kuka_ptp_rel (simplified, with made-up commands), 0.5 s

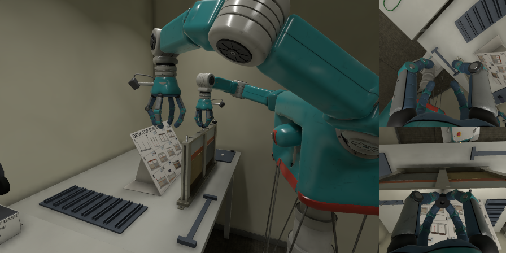R joints 84 71 -63 110 -78 97 -155, 432 -279 292, 0 0 -100, 84 55 0, 20, tips 0 -18 122, 17 0 122, 0 15 121, -16 0 122. L joints 116 48 -90 81 -61 91 48, 499 152 373, 0 0 -100, 99 -11 0, 50, tips 0 32 123, 32 0 123, 0 -32 123, -32 0 123. Torso joints 398. Base. Camera 335 708 477, 16 -97 -19, -98 -17 3

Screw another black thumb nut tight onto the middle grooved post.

R: PTP_REL {A1 -1.40, A2 -0.32, A3 -0.53, A4 0.51, A5 -1.35, A6 -1.30, A7 0.17}
R: GRIP(5.1)
L: PTP_REL {A1 -0.03, A2 -0.10, A3 -0.02, A4 -0.17, A5 -0.01, A6 0.02, A7 -0.08}
L: GRIP(50.0)
